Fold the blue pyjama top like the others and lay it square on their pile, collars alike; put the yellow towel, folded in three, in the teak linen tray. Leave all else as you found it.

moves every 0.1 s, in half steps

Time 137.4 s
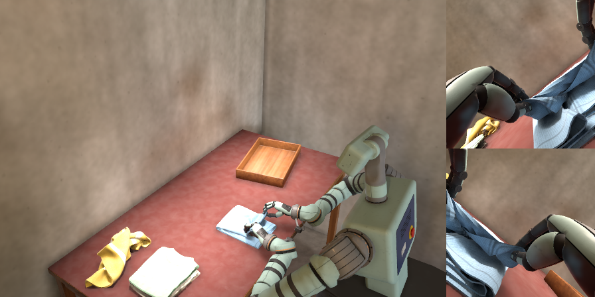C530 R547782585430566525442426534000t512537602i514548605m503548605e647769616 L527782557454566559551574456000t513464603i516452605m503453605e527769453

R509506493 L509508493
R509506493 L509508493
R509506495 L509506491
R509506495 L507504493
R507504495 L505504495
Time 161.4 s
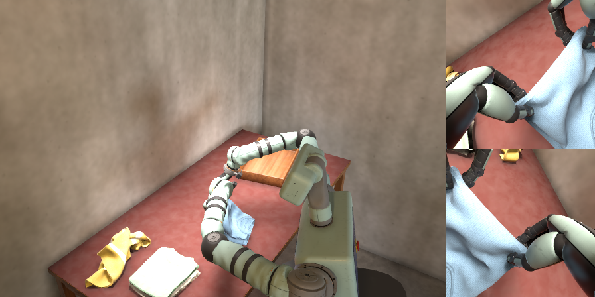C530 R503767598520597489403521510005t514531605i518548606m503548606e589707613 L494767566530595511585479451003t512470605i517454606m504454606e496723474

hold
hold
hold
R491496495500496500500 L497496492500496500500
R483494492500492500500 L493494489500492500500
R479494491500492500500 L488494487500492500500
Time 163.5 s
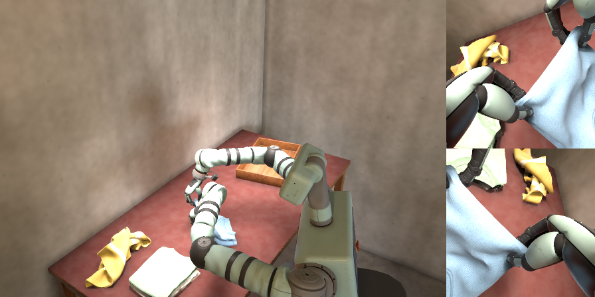C530 R474764584523597499408522468005t514531605i518548606m503548605e555724608 L480764552522595522597480489003t511470605i517454606m504453606e488718463

R465492466500482502500 L488494471498482500500
R467492466500482502500 L490492471498482500500
R467492464500480502500t499509497i499493498 L490492469500482500500
R469492462500480500500 L490492469500482500500
R473494459500482500500t499511496i499492497 L492492469500482500500
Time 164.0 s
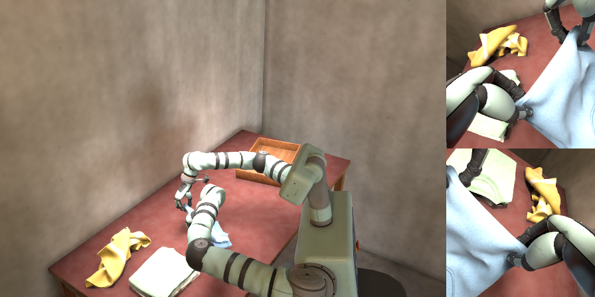C530 R463763574523597503416521450005t514531605i518548606m503548605e543726601 L476763543518595526598480508003t511470605i517454606m504453606e485715459

R475494459500482502500t499513496i499491497m500495498 L494494469500482500500
R475492459500482502500t499511496i500492497m500496498 L494494469498482500500
R475492459500482500500t499508498i500494498 L496492470498484500500
R477492459500482500500m501497499 L496492470500484498500
R479494460502482502500t499510497i499493498m501496499 L496494470500484498500
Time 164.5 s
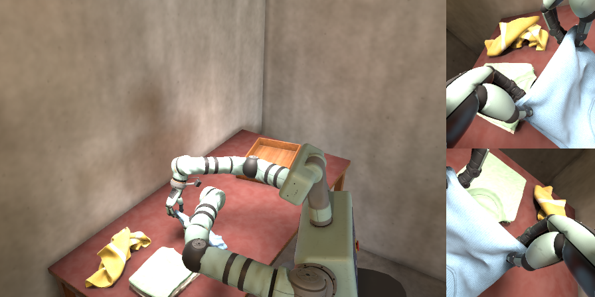C530 R456762563522597507426521436004t515531605i518548606m503547605e532727592 L474762536514595529595479524003t511470605i517454606m504453606e484711454

R483494460502484502500t499509497i500494498m501497499 L498494470500484500500
R485494460500484500500m500496498 L500492472500484500500
R487492461500484500500 L501492474500484500500
R487492463500486502500 L503494475498486500500
R489494463500486502500 L503494477498488500500e503470494
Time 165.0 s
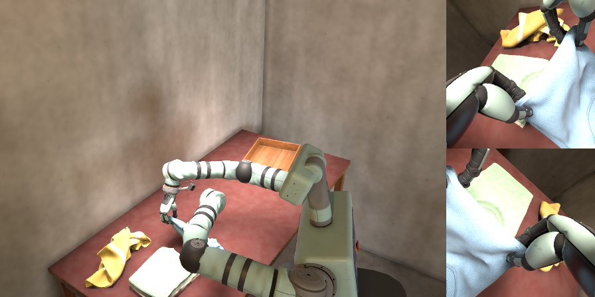C530 R452762554521597510436521426004t515531605i518548606m503547606e525726584 L474761529510595530591479537003t511470605i517454606m504453606e483707451

R491494465500486500500 L503494477500488500500e510444497
R492494467500488500500 L505494477500488500500e518428502
R494494469500488500500 L503494477500488500500e525426509
R496492470500490502500 L501492480498488500500e523438509
R496496472500490502500 L502494482498490498500e525450509
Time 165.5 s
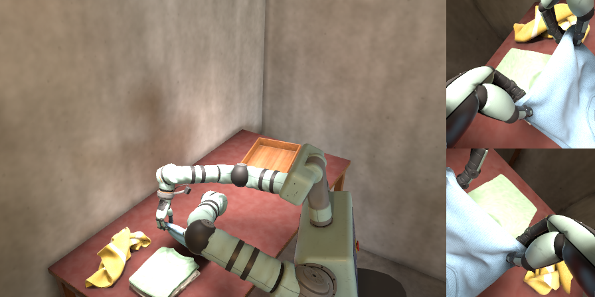C530 R449761545519597512445521419004t515531605i518548606m503547606e520725577 L474761524506595531586479547003t510470605i517454606m504453606e488689451

R497494476500490500500 L504494483500492500500e523458509
R499498478500492500500 L504496485500492500500e519470508
R498494486 Le515478506
L501496496
hold
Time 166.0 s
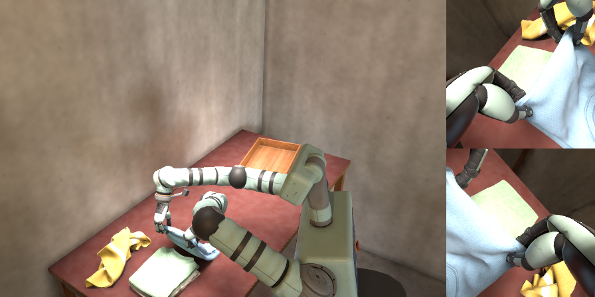C530 R447761540518597514451521416004t515531605i518548606m503547606e518725574 L474760521504595531582479553003t510470605i517454606m504453606e493681453

hold
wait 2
R502496498
R499496496 L501496496
hold
hold
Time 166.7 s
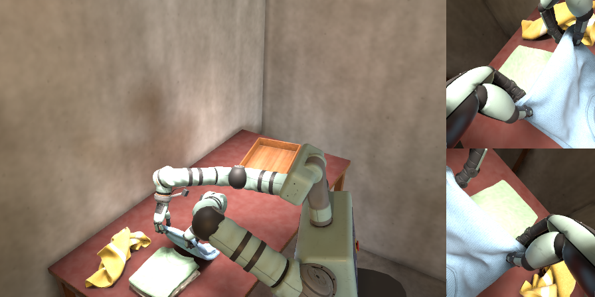C530 R447761540518597513450521416004t515531605i518548606m503547606e518725573 L474760520504595531582479553003t510470605i517454606m504453606e493681453

hold
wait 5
B500501500
B504508500
B511520500
B517532501
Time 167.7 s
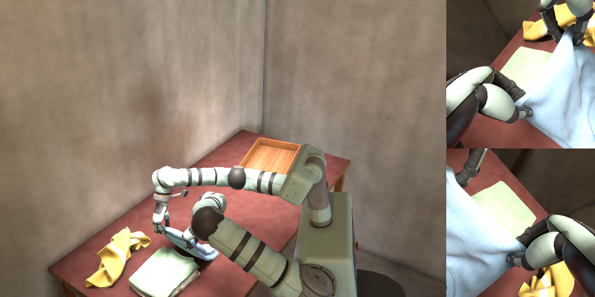C530 R446760539517598513450520416004t515531605i518548606m503547606e515725569 L473760519504595531583480553003t510470605i517454606m504453606e490681449

B520539501
B520538501
B516530501
B508516501
hold
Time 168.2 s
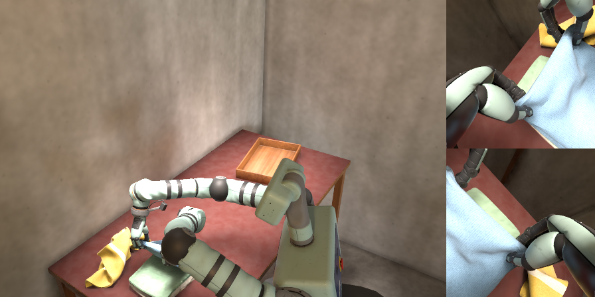C530 R429761521519597514451522416004t515531605i518548606m503547606e502725556 L456761501505595532582478553003t510470605i517454606m504453606e477680435

hold
hold
hold
L493500491502498500500
hold
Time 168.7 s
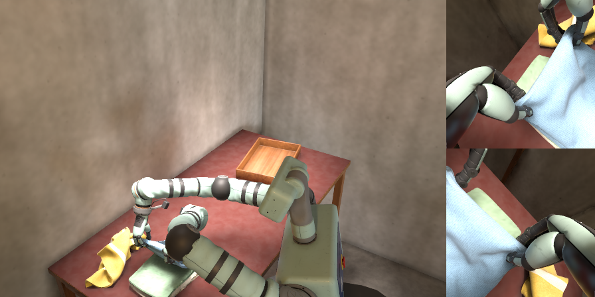C530 R431761522518597514451521415004t515531605i518548606m503547606e502725555 L457761503504595531582479553003t510470605i517454606m504453606e477681435

hold
hold
hold
hold
hold
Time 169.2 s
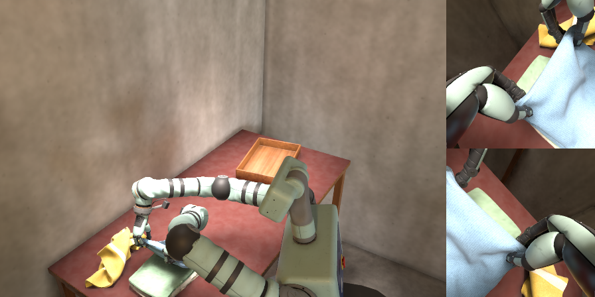C530 R431761522518597513451521415004t515531605i518548606m503547606e502725556 L458760503503595531582479554003t510470605i517454606m504453606e477680435

hold
hold
hold
hold
R499500494 L499500492
R496504488502500500500 L494506489502500498500
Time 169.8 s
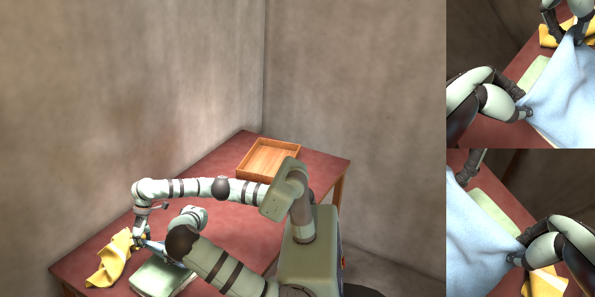C530 R431761522518597513451521415004t515531605i518548606m503547606e502725555 L458761502503595531582479554003t510470605i517454606m504453606e477681435

R496508484504500498500 L492508485
R493510481504498498500 L492510483502500498500
R491510481 L492510483502498498500
R493510481504498499500 L492512483502498498500
R493512481 L491516481501500496500
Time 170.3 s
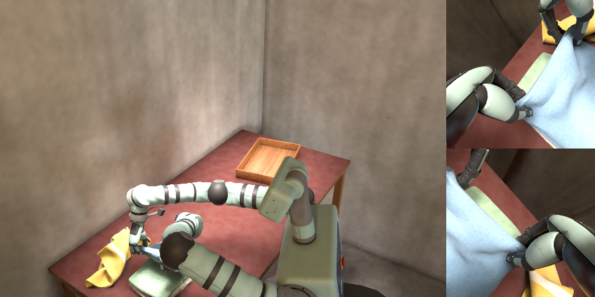C530 R428765517520597517452525416004t515531605i518548606m503547606e499725549 L455765498506594533581476554003t510470605i517454606m504453606e474683431

R491516481504500499500 L491516481501500496500
R491518481504500498500 L491516481501500496500
R493516481504498498500 L491518481503500496500
R495516480506498499500 L492518483
R496518482506500499500 L494520485502498498500
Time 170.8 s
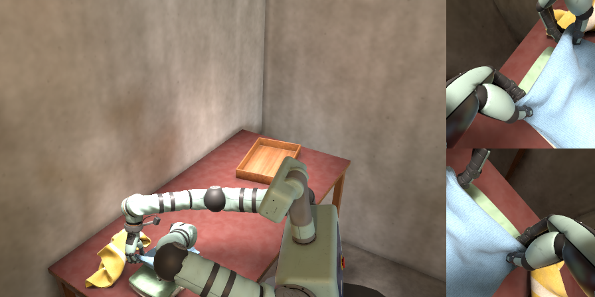C530 R425771512522595521454529416004t515531605i518548606m503547605e496726540 L452771494510593535580472553003t510470605i517454606m504453606e471687426

R496518484504500499500 L494518485503498496500
R496518484504500498500 L494518485
R496518486 L496518486502500498500
R498516488504500499500t499510497i499493498 L496518488501500496500
R501516490504498499500t499509497 L499516490
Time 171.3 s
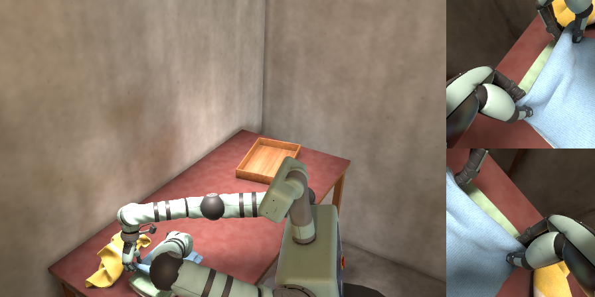C530 R423777509524594524454532417004t515531605i518548606m503547605e494725528 L450777490513592537578468553003t510470605i517454606m504453606e468691423

R505512491e495486428 L499514492502500498500
R509506495502500500500t499511496i499492497e499492460 L499512492
Rt499509497i499493497e501502492 L499510492502500498500
hold
hold
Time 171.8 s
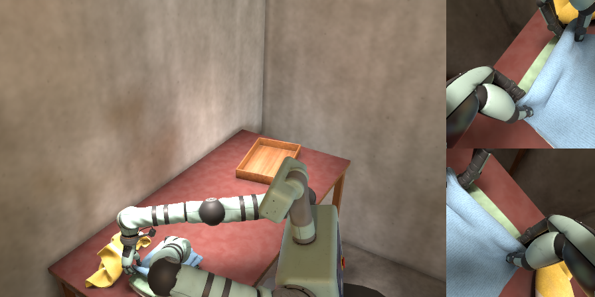C530 R423778508524594525455533417004t515531605i517548606m503547605e493723518 L450779489514591539578465553004t511470605i517454606m504453606e467694421

hold
R508498499
hold
R506496499500500502500t498505498i500497499m500500499e501508520 L502498500498500502500t503486495i500508497m499505498
R506494499497500504500t498490501i501511501m500513501e503520554 L502498500499500504500t502504500i501491501m499489501
R510496501493500505500t498473501i501523501m500525501 L502496500497500506500t502524501i501473501m499475501
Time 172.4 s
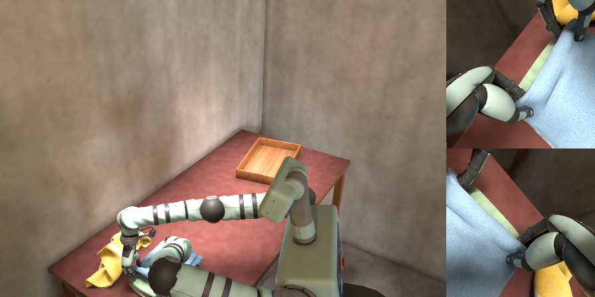C530 R422778508522595524454531417013t514527605i518553606m503553606e493725524 L449779489513592538578467553009t512472605i517450606m503449607e467693421

R510496503491502507500t498468500i500526500m500528500 L502496500495502509500t501531500i500470500m500472499
R508496501491502507500t499474498i500524498 L502494498493502509500t501532499i500474499m501476499
R506494499489502509500t500486498i500514498m500513498 L502494498493500509500t500517498i500485498m501480499
R504494498489500509500t500495499i500507499 L502496498495502509500t500506499i500493499m501481497e509488519
R504496499491500507500 L502496498495502509500m500484497e520474532
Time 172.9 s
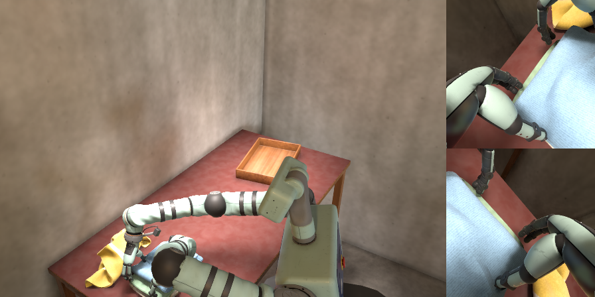C530 R423778507515598515451520415070t513498604i518580605m503580605e496731539 L449779488506594533582477553072t513503605i518419605m504417604e469690425

R504494499491502507500 L502494498495500509500t500499500m500495499e525468539
R506494499491502507500 L502492498495500509500m499504501e525472537
Lm499507502e520480528
L502496498498500502500i500501500
Lm500503501
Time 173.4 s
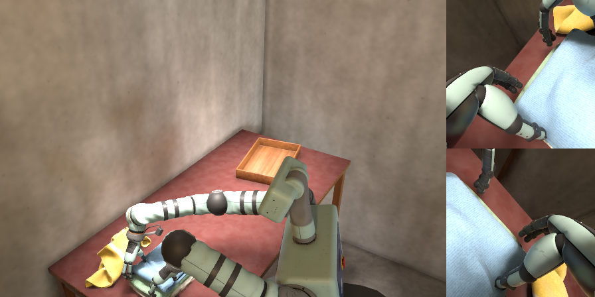C530 R423778508511599510450514415070t512498605i518581605m503581605e498733543 L449778488501596530583483554070t513502605i518419605m503418605e475683433

L500496498
hold
R504492499498500500500t500505500i500495500m501494501 L502494500500502500500t500495500i500505500m500505500
R506488499498500502500t500510500 L502488498500504500500t500490500i500510500m500510500
R506484499496502502500t500506500i500495500 L501484496500504502500t500495501i500502501m500501500
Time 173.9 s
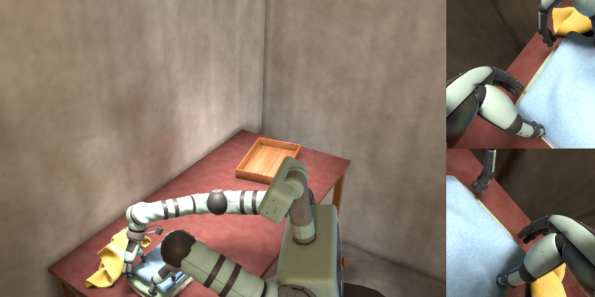C530 R423777507511599509450513415060t513504605i518577605m504576606e498733544 L449777488501596530584483552058t513496605i517426606m503425605e475682432

R504480499496502502500t500504500i500495500m500495500 L501484496498506502500t500499500i501500500m500501500
R504478498496502502500t500503500i500495500m500495500 L501482496498506502500t500497500i500503500m500503500
R506478497494504503500t500502500i500498500m500499499 L499480496500506502500i500503500m500504500
R506476499494504503500t500508499i500496500m500498499 L499478494500508502500t500501500i500499500m500501500
R504474499495502505500t500500499i500499500m500499500 L499478494498508502500t500498500i500502500m500502500
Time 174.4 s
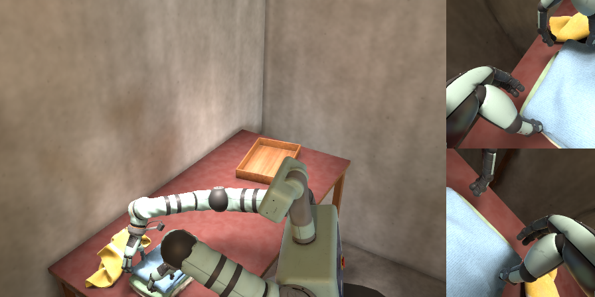C530 R423771507508600504447508416050t513510604i518571605m504572605e499732548 L448772486501596529587485546055t513494605i518426606m503427606e475679429

R504474499493504505500t500506500i500495500m500496500 L499478494498508502500t500496500
R504476499492506503500t500498500i500499500m500499500 L499476494498510502500t500500499i500499500
R504476501495510505500i500501500 L497476494496514502500t500502500i500498500
R505476507499516504500t500497500i500502500 L497476494496518502500t500495499i500503499m500503499
R508476513499520504500 L498474496497520504500t500499500i500499499m500501500
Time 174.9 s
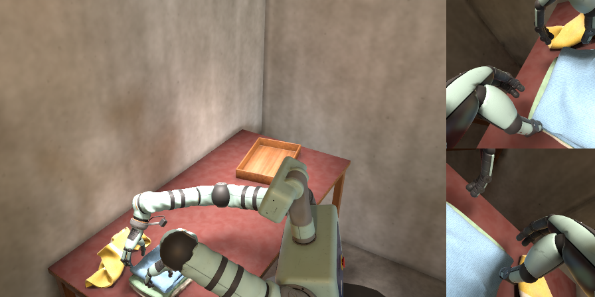C530 R424765508504600499438502421049t513509604i518571605m504571605e501731553 L447766485503597526593488535049t513491604i518429606m503430605e476676424

R509476519499522504500 L495474495495522505500i500502500
R510476529499522504500 L497476494495522505500m500499500
R513476535499522504500 L495476495495522505500
R513476541499522504500 L495476495495522505500i500501500
R514478547499522504500 L495476495495522505500
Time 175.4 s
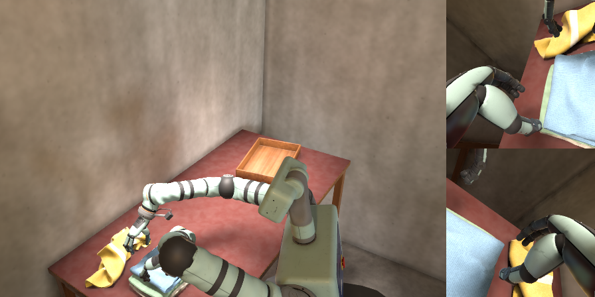C530 R426759518499600497423498436050t513508604i518571605m504571605e507730564 L446760484503598520599494515050t513491604i518429606m503429605e476674418

R515478551499522504500 L495478495494520503500
R517480552501520504500 L495478495496520502500
R517482554500520502500 L495480495497520504500
R515482556498520502500 L495480495497518504500
R515482556499518504500 L494482497497518504500
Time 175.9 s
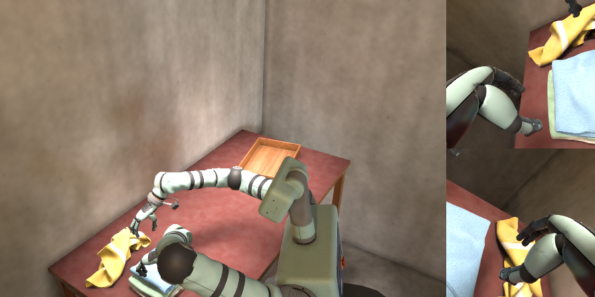C530 R429755533495600497412494453050t513508604i518571605m504571605e516727575 L444755483503599515600498496049t513492604i518429606m503429605e476673411

R517484554501516504500 L494484497496516502500
R515486553500514502500 L495484495496514502500
R514488549498514502500 L495484495496514502500
R514490543498512502500 L498488496496512502500
R511490539500510502500 L498488496498510502500
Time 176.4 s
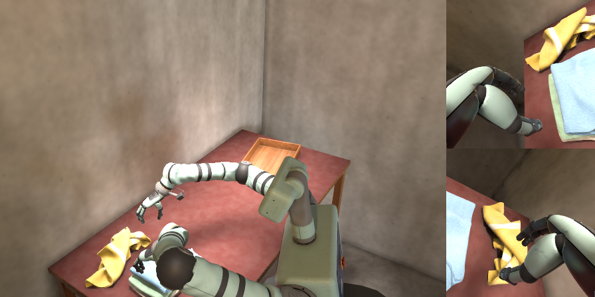C530 R432752546492600496407491464050t513508604i518571605m504571605e524726582 L442752482502599511599499484049t513492604i518429606m503429605e476674408

R510490529500508500500 L498490498498508502500
R506494511
hold
R502498498
hold
B501500496
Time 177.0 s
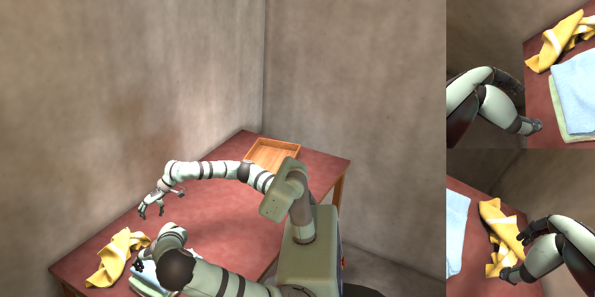C530 R433752550492600497406491467050t513508604i518571605m504571605e526725583 L441751482502599510598500480049t513492604i518429606m503429605e476674407

B502501484
L502498498 B504501468
B507501453
B509501442
B509501435
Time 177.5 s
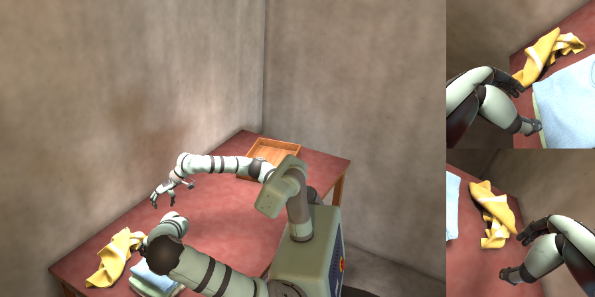C530 R444752569492600498402491481050t513508604i518571605m504571605e541725589 L443752500503599510594500467049t513492604i518429606m503429605e467674421

B509501434
B509501439
B507500449
B505500461
B503500478
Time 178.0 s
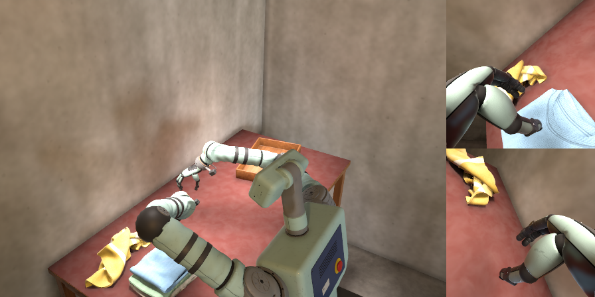C530 R467752596491600499400491502050t513508604i518571605m504571605e566725595 L451752529505600508585500448049t513492604i518429606m503429605e458674446

hold
hold
hold
hold
hold
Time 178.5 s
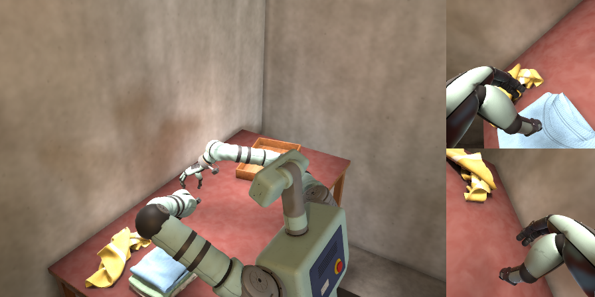C530 R468752597491600500400491503050t513508604i518571605m504571605e567725595 L452751530505599509585500447049t513492604i518429606m503429605e457674448

hold
L502496500500502500500
L503496506500508498500e488518502
L502496514500514498500e473538497
L496492519500520498500e465554494
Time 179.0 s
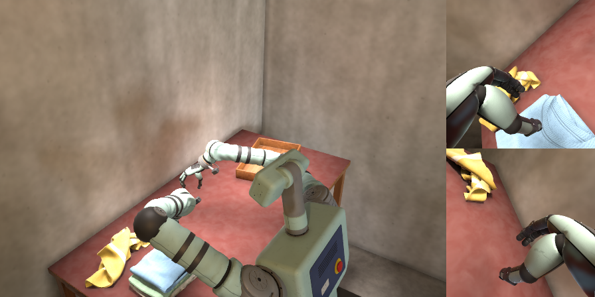C530 R468752597491600500400491503050t513508604i518571605m504571605e567725595 L452751532507599508581499442049t513492604i518429606m503429605e455677447

L484488520499526496500e458568483
L468484516500530498500e455580478
Re494500499 L444480503502528500500e455592467
L419480484504526499500e458600455
L396488461504524501500e465604444
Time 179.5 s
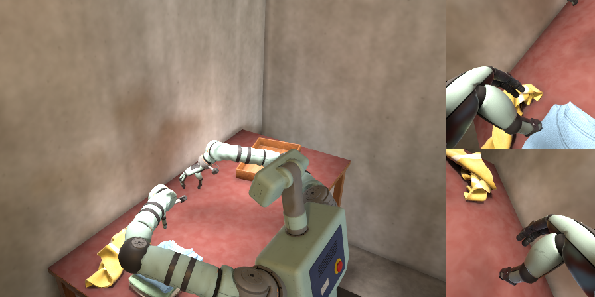C530 R468752597491600500400491503050t513508604i518571605m504571605e567725595 L442748535510599505566497425049t513492604i518429606m503429605e443699439

L377494437503520506500e474602439
L366504413501516508500e484596436
L367514392499512508500e493584432
L380520380497508508500e502570435
L398524380495506509500e507558443
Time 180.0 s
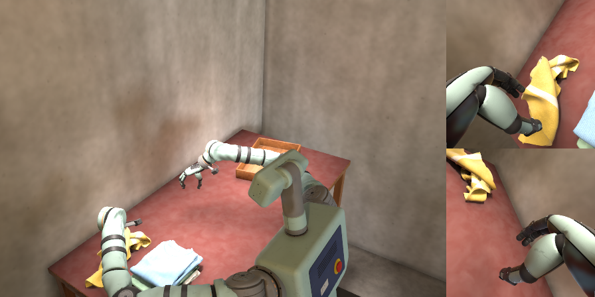C530 R468752597491600500400491503050t513508604i518571605m504571605e567725595 L405750509505600504552501414050t513492604i518429606m503429605e440722420

L422522393495506509500e507544457
L445516416495504507500e506530469
L467508448497502504500e504518485
L487502477496500502500
L499498494
